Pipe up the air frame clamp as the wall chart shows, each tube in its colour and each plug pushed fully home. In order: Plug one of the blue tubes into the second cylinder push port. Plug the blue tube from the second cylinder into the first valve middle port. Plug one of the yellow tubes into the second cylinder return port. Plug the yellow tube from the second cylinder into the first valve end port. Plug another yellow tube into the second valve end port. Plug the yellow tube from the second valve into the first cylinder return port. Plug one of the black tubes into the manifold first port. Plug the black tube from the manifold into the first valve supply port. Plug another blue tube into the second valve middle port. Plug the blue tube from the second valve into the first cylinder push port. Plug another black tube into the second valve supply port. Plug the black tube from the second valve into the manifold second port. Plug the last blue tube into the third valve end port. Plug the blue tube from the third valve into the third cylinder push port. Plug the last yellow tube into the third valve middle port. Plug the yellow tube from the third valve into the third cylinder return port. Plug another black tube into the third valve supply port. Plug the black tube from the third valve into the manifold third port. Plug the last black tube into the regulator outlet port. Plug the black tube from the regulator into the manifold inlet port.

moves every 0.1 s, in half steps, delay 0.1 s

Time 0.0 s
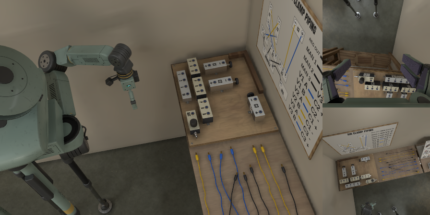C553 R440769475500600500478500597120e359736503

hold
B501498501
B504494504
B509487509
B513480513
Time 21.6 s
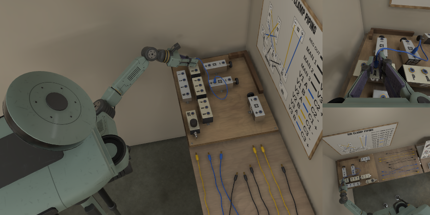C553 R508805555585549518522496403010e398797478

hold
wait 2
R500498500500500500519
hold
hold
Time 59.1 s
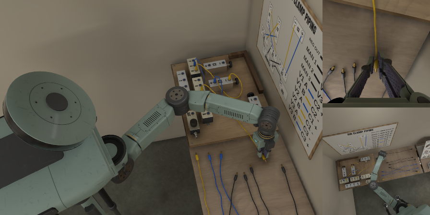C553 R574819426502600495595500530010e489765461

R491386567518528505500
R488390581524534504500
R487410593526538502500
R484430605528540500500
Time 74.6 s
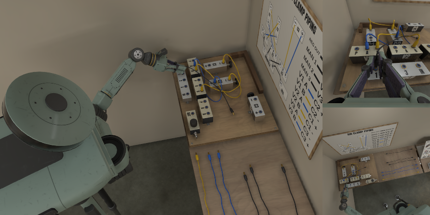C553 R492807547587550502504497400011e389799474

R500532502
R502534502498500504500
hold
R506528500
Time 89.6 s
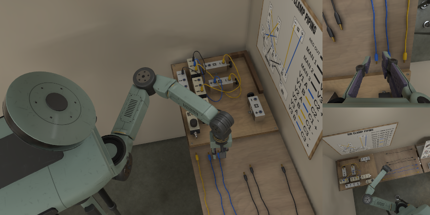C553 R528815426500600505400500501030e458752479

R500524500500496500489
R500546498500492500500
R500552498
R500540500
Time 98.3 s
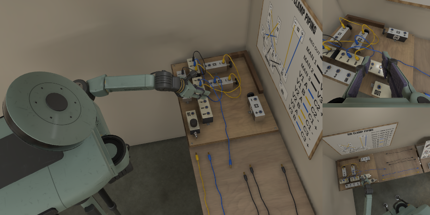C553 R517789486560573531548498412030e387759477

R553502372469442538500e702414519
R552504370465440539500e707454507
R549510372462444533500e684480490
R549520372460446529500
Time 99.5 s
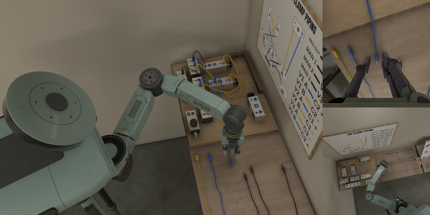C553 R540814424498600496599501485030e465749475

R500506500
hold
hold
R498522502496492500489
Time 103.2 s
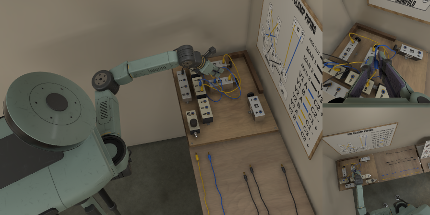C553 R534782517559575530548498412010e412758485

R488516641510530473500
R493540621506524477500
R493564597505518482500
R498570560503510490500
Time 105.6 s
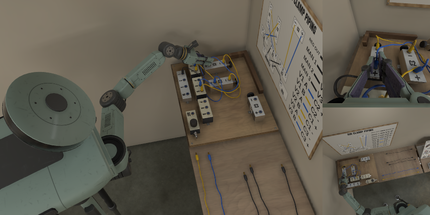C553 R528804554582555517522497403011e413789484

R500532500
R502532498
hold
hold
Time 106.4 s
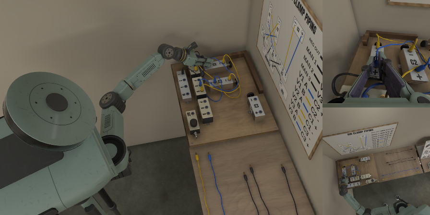C553 R527805554582554517522497403010e412791484

hold
R502496498500500500519
hold
hold
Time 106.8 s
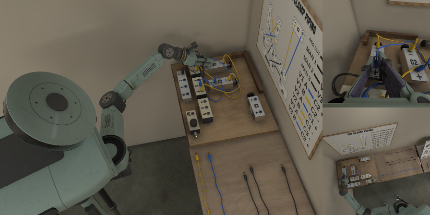C553 R527805554582555517522497403012e412791484

hold
hold
hold
R488492497
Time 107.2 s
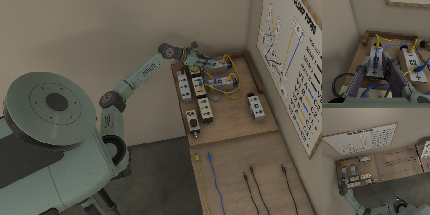C553 R528805554582554517522497403030e412791484

R467478492
R466456472500504502500
R488434441498512506500
R521430408499520510500
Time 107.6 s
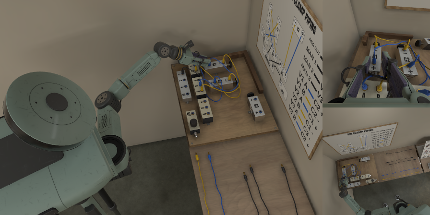C553 R523799550582555516520497402030e407789483

R546446392499526516500
R561466381501532520500
R567482377502536522500
R569494375504540524500
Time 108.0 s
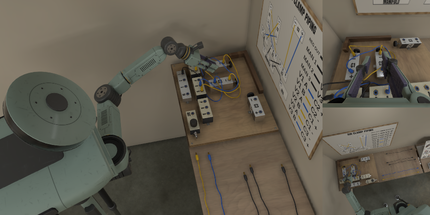C553 R532789527577564501502499400030e409780485

R569500377506542526500
R569500375508546525500
R567502375510546525500
R567502375512548525500
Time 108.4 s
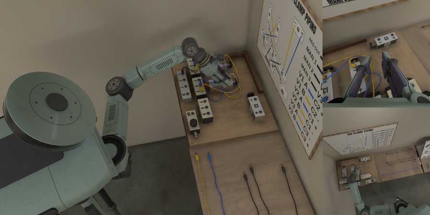C553 R546788501561577483472502404030e424771487

R567502373516548527500
R567502375518548525500
R567502373522548522500
R565502371524548520500
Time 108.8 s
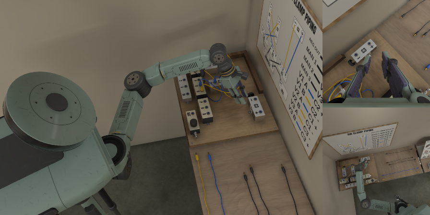C553 R560789475539589476440504420030e447761484

R565502371523546518500
R565502371523544514500
R565504371525544512500
R563512371527542510500
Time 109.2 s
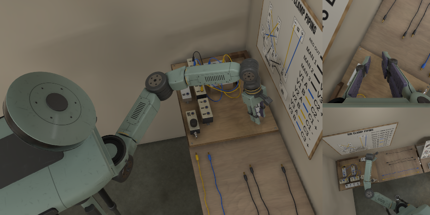C553 R573790449520596482417507444030e471754473

R561524375525538508500
R557542381522536504500
R556560386520532503500
R548572396518528501500
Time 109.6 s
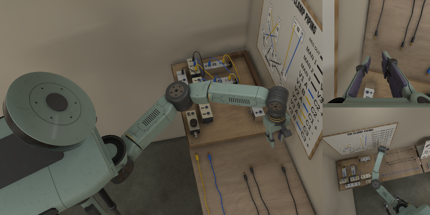C553 R585796423511599495405509471030e492751455

R540578415516522501500
R530572440510516499500
R523558458506508498500
R512536479502502498500
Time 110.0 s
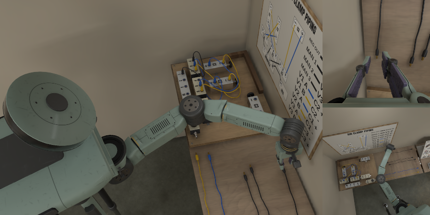C553 R593811407510599503402510486030e503756441

R505516490
hold
hold
hold
R496524500500502502489
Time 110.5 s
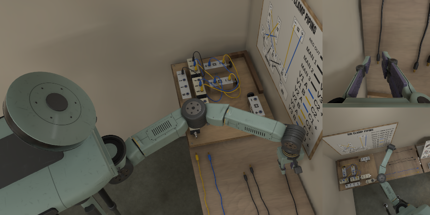C553 R594814405511599503402511486030e505758439

R494546498500504502500
R496554498
R500542500
R500524500
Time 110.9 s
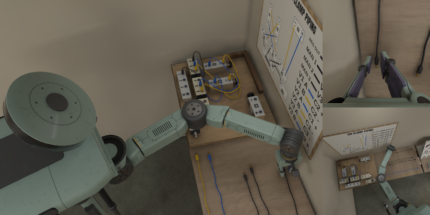C553 R593821405510599503401510488019e505762440

hold
hold
hold
R500500500500500500481
hold
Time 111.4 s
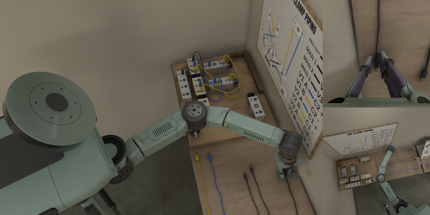C553 R593824405510599503401510488019e505763440

hold
hold
hold
hold
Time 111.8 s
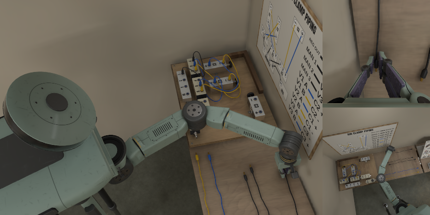C553 R593825405510599503401510488011e505763440

R498484502
R496458504
R491424517496494500500
R479396538490484501500
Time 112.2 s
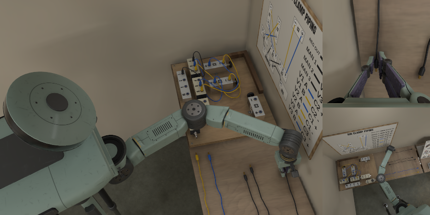C553 R593821405510599503401510488011e505761440

R468384561482476499500
R459386573478472498500
R451398590476466498500
R441420599476464496500e420488584
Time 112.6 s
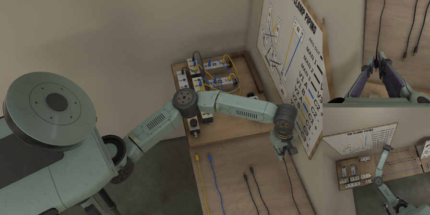C553 R587798416512599494404510472011e496752450

R432442615473460492500
R429464622471458490500
R427480626471456488500
R423488628471454484500
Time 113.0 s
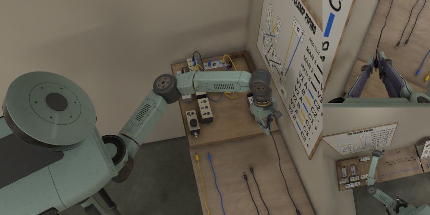C553 R574785438521596481416507446011e477751469

R423492626472452480500
R423494626474452478500
R421494626476452476500
R423494622480452475500
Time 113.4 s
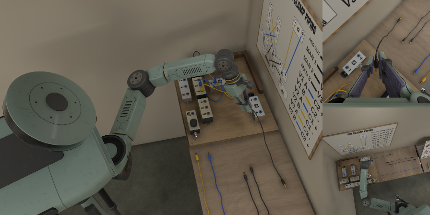C553 R556783468545585473444503417011e440763485

R423494622482452473500
R419492624486454471500
R419494624488456473500
R423494620492458475500
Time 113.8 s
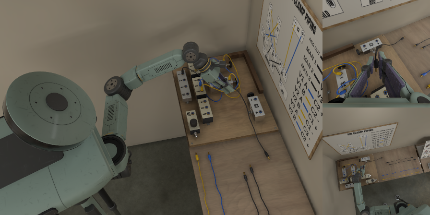C553 R542782491566573481472501404011e419771487

R425500618494460476500
R421508622496462476500
R430528607498470478500
R444554588499476482500
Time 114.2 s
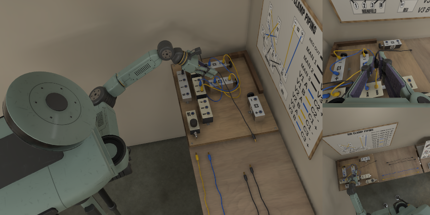C553 R525781516581559499500498400011e401782482

R462566559499482490500
R478562534500490496500
R489544515
hold
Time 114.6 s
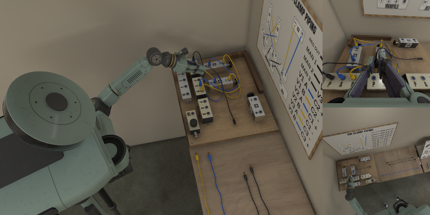C553 R517793529585552509513497401011e394794478

hold
R502500500
hold
R500510500
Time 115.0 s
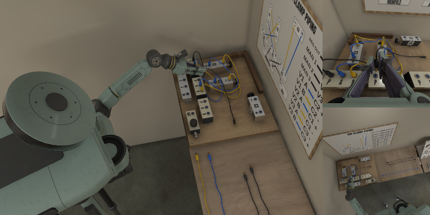C553 R516796530585552509513497401011e394795477

R496524498
R494534498
R496532498
R498526500
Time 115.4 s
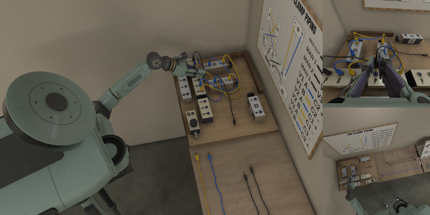C553 R515801530585552509513497401011e393799476

R500520500
R496516500
R492510499500500500500
R486508497
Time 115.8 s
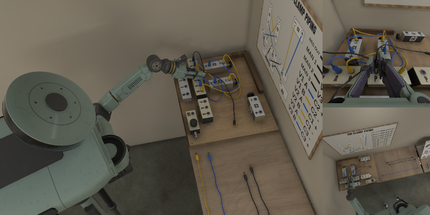C553 R515803530586551510513497401011e392800475

R480508495
R482514497
R488522499
R496528500498500502500
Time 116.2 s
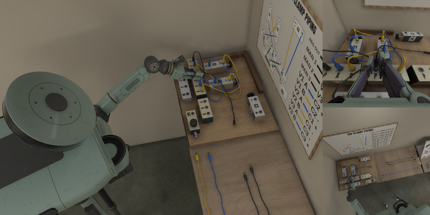C553 R513802529586550510513498401011e390801474

R498530500498500500500
R500530500498500498500
R502534500
R506530500
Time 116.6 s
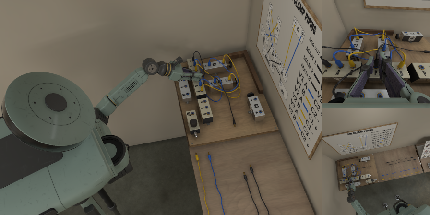C553 R511804529588547511513497401011e389804472

R506526500
hold
hold
R506508500
R506498500
